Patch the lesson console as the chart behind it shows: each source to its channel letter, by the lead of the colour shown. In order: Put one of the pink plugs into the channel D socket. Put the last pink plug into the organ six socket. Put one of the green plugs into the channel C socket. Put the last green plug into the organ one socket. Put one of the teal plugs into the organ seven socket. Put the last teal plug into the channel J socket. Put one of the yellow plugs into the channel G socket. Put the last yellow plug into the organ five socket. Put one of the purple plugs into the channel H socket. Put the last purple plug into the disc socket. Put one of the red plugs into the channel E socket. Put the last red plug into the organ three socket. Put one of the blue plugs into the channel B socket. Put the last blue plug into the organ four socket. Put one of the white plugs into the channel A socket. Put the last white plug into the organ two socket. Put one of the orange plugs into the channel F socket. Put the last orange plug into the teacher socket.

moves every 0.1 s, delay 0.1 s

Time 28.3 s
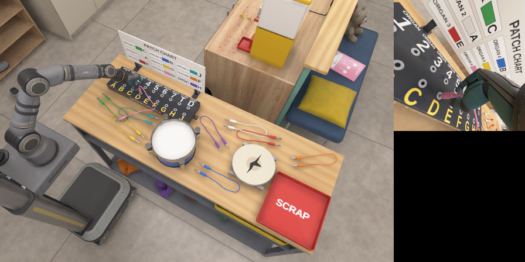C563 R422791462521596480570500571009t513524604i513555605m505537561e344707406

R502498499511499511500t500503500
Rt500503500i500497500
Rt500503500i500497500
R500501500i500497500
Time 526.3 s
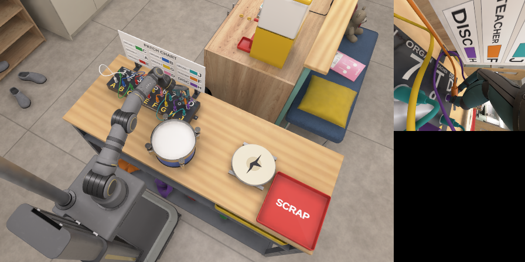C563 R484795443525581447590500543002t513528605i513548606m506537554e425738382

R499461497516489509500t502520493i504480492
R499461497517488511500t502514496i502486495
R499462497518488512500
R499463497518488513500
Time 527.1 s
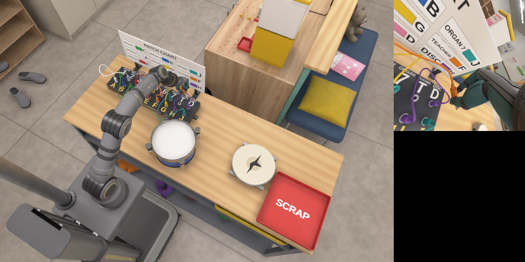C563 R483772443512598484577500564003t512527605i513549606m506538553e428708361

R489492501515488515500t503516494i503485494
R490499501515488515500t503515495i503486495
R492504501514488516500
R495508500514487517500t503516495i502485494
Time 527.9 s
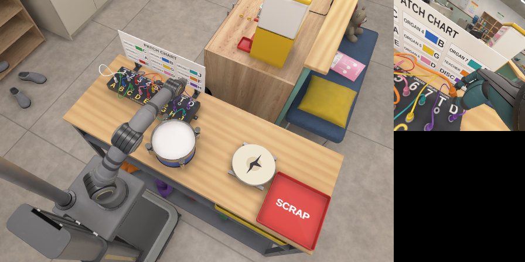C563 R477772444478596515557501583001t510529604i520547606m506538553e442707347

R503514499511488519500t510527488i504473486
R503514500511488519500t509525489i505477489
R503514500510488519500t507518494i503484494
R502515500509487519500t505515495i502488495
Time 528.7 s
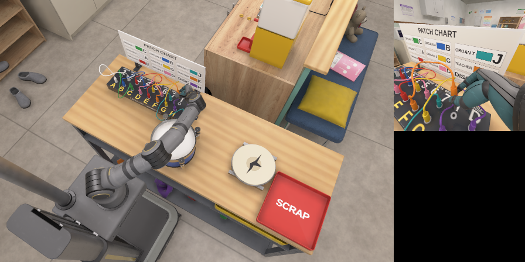C563 R477781445436574521532500595003t515528605i514549606m506538553e462732343

R500523500503495509500
R500521500501497506500
R500515500
hold
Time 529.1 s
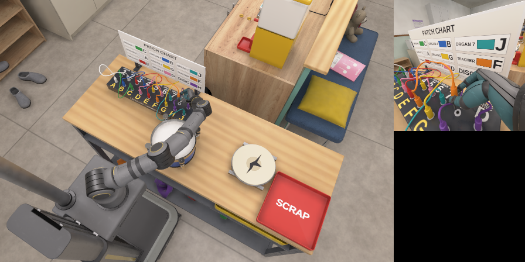C563 R477787445425564519525500597003t514528605i514549606m506538553e464743346

hold
hold
hold
R501503502502500499500
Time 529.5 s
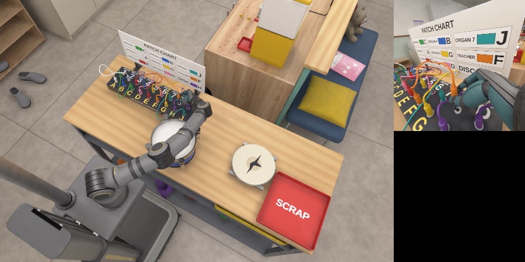C563 R477790445425563519524500597003t514528605i514549606m506538553e464745347

R501507503503500499500
R501511504503500499500t500514496i502486495
R501511503503500499500
R501510502
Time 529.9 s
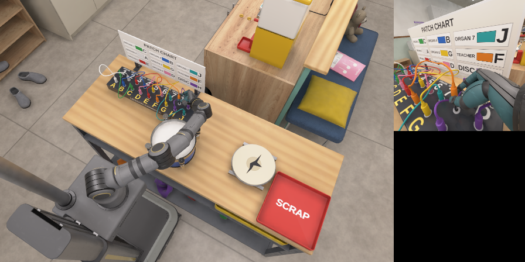C563 R477792446425563520524498597003t514528605i514549606m506538553e465746347

R501508501501500500500
hold
hold
hold
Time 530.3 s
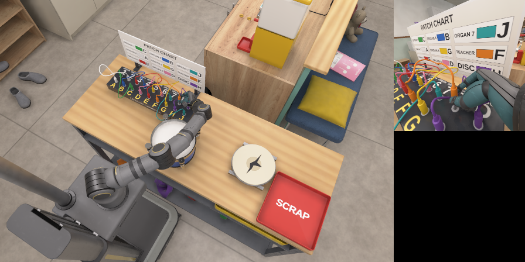C563 R477794446425563521524496597003t513528605i514549606m506538553e465749348

hold
R499502498499500500500
R498504496498500501500
R499507495
R499509497498500501500
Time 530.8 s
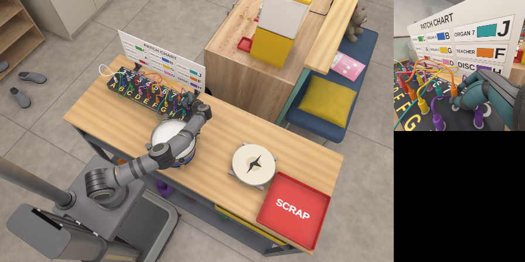C563 R477795446425563520524497597003t513528605i514549606m506538553e465749348

R500509498499500500500
R500508499t503516495i502485494
Rt503518493i502482492
R500504500t502515495i501485494
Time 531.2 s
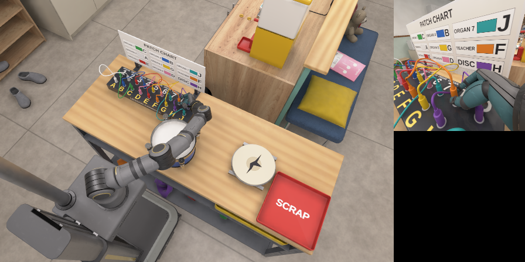C563 R477797445425563520524499597003t512528605i515549606m506538553e465749348

Rt500505499i499495499
Rt499499500i498501500
Rt500498500i500501500
Rt500498500i500502500
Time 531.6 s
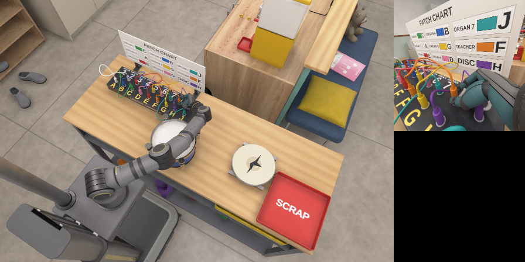C563 R477798445425563520524499597004t512527605i514550606m506538553e465750348

Rt500497500i500502500
Rt500495500i499505499m500500501
Rt501497500i499504499m500499505
Rt501499499m500498506
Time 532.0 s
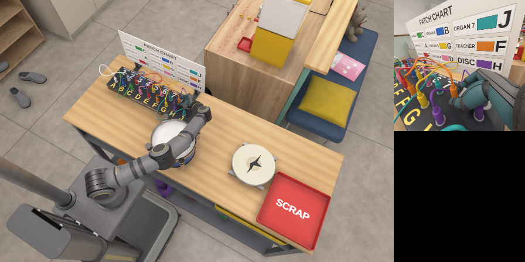C563 R477799445425563520524499597009t512524605i514553606m506538553e465750348

Ri499501500m500499506
R500498500500500499500t500501500m500500505
R499491500498500492500i499499500m500501503
R498484500496500485500m500500502
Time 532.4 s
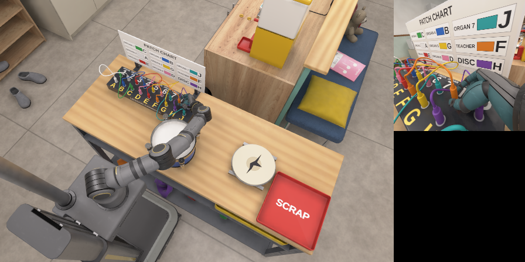C563 R477798445425563520524499597010t513523604i513556606m506536560e465750348

R496477500494500479500
R496476500493500476500m500500501
R496481501494500476500
R496489501494500477500e487465498
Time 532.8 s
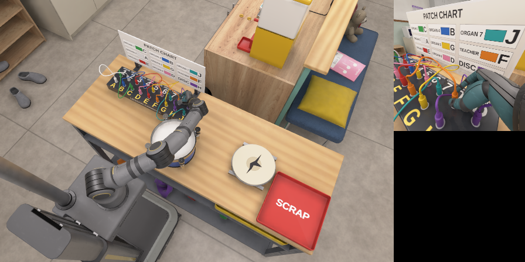C563 R477793445439577516524499597009t513523605i513555605m506536562e463738346

R497495501494500478500
R497497501494500478500
R497498501494500478500
R496498501494500478500t500504500i500497500
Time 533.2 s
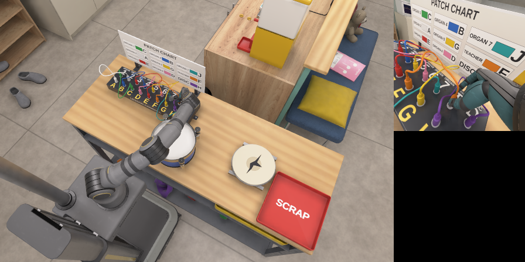C563 R476791445460591510524500597010t513523605i513555605m506536562e459727346

R497499500494500479500t500506500i501494500
R497498500495500480500t500506500
R498498500496500485500t500504499i501496499
Rt501512496i502489496m500500499
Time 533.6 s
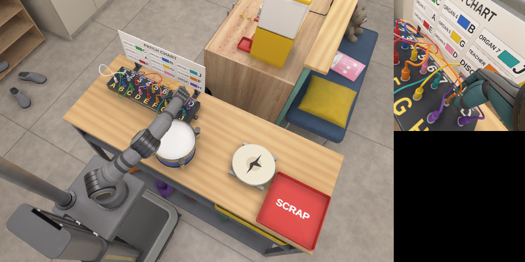C563 R476791445483598504524500597003t513528605i513550606m506537562e452718349

Rt500505499i500496499m499500500
R501501500t501511496i502489496m500500498
R501505500t502518492i503482492m500500497
R500510500t502520491i503481491
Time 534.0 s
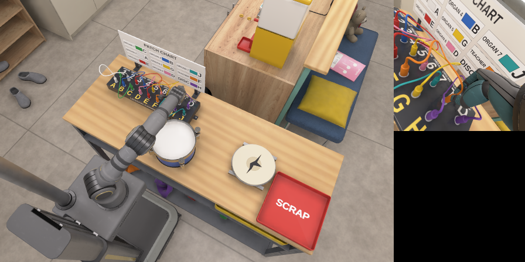C563 R476790445490600502524500597000t513532604i514547605m505537561e449716350

R500516500t502518492m500500497
R500521499m500500497
R501525499t502516493i502483492
R501528498t502515494i502485493m500500497
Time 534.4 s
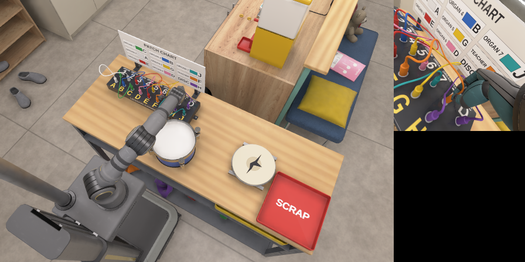C563 R476792445491600503524499597000t513534603i515546604m505537558e449716351

R502521499
Rt500511496i502492497m500500498
Rt499506498i501497499m500501499
Rt498505498i500499500m500500501
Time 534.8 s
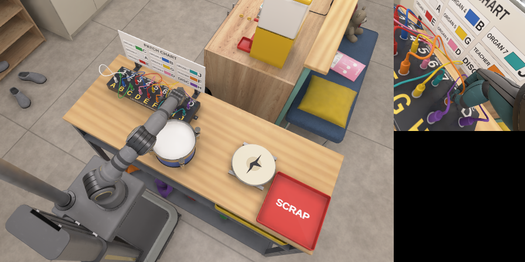C563 R475794446492600504524498597000t515532604i514543603m505537555e450718351

Rm500500502
Rm500500503
R502510498
R502501498m500500502
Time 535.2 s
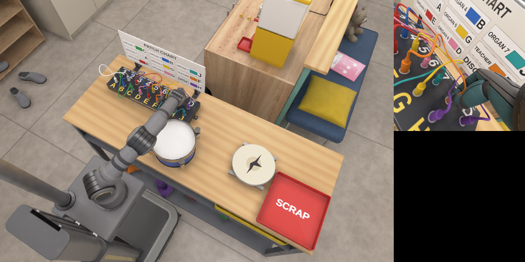C563 R475795445491600503524499597000t516533603i514546604m505537557e450718351

R502496498t497503500i500498500
R502495498t497497501i500503501m500500502
R503494498t497491501i499509501
R502492499t497489501i499510501m500500502
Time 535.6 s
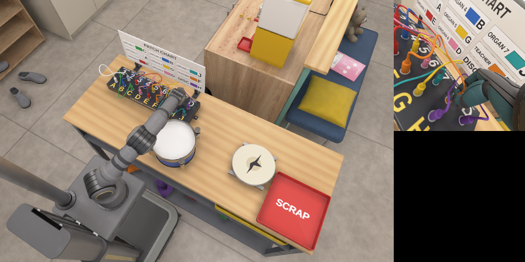C563 R475794445491600502524500597000t515531604i514548605m506537559e450717351

R501487499i499509500m500500502
R500481500i499504500
R501474499i500501500m500500502
R501469500
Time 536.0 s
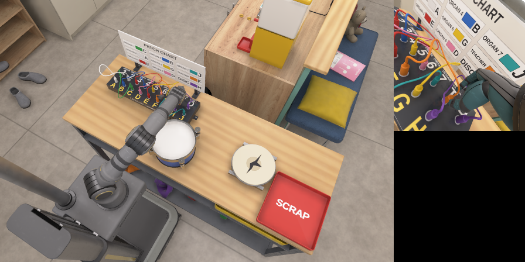C563 R476790445491600502524500597013t512522605i513557605m506537561e449716350

R501472499
R500481500
hold
hold
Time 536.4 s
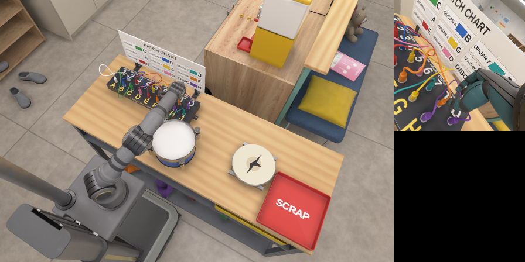C563 R476782445491600502524500597013t512521605i513557605m506537562e447713349

hold
hold
R498497489
R495495478
R492491465
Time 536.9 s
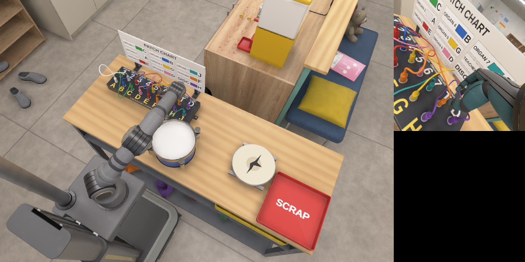C563 R476781443490600502524500597013t512521605i513557605m506537562e447712348

R490487457
R490479455500501500500
R492471457t501498500i500502500
R495459465500502500500t501493500i500508500
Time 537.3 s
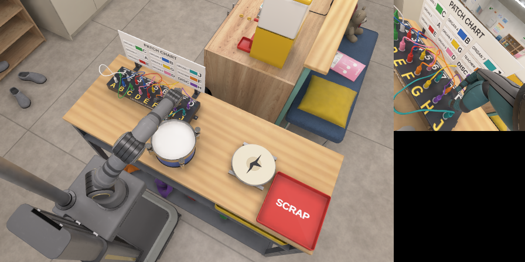C563 R473776430491600503525500597013t512521605i513557605m506537562e443704338

R499449472499503500500t500487500i500513500
R502440479499504499500t500483500i500517500e471482482
R505437481499504499500t500482500i500518500e472485487
R509442477499505499500t500481499i500518499
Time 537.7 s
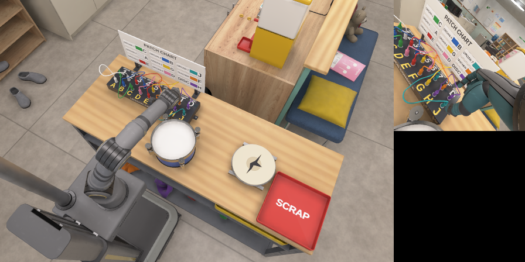C563 R472760421492600503528500596035t513507605i513572606m506537562e433697329

R513452470499506499500t500485498i500514498
R518467459499508498500
R523480449499509498500
R527491441499511497500
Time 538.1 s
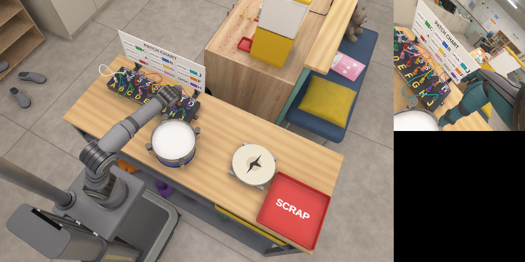C563 R477745411494600503535500594060t513491603i513589604m506537562e423692326

R528497437498512497500
R528499437498513497500
R527500439498512497500
R525499446498511497500
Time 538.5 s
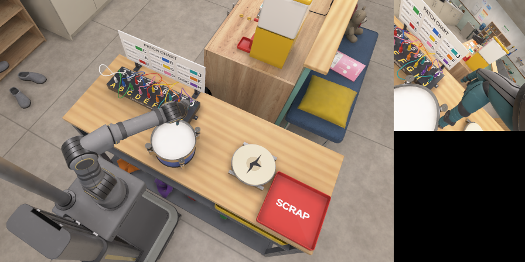C563 R486743391498600502547500588061t513490603i513589604m506537562e410690328

R521500455498510498500
R513500470
R507500485
hold
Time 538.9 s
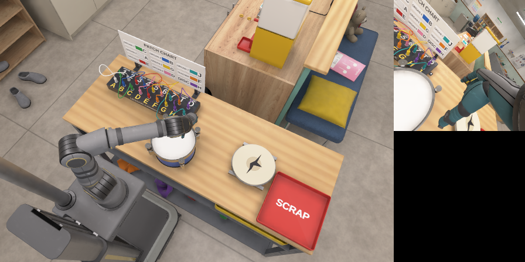C563 R492743377500600500556500583061t513490603i513589604m506537562e406690329

hold
R501500500
hold
hold
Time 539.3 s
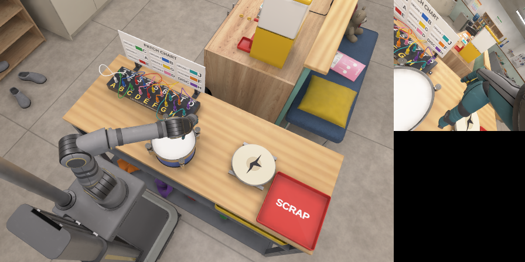C563 R492743376500600500556500583061t513490603i513589604m506537562e406690329

hold
hold
hold
hold
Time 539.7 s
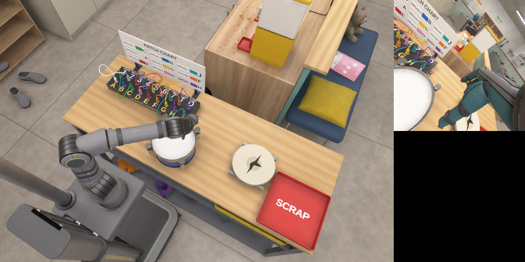C563 R492743376500600500556500583061t513490603i513589604m506537562e406690329

done
